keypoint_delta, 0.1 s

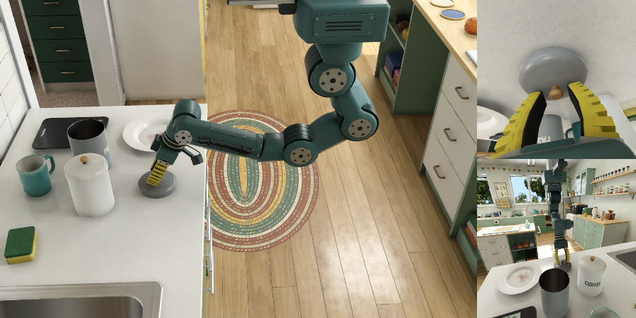R -252 965 1157, -47 88 3, -6 0 -100, 39. Base. Camera 1002, -1 62 79, 100 1 0

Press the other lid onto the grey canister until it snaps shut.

R500501499499500496500500505
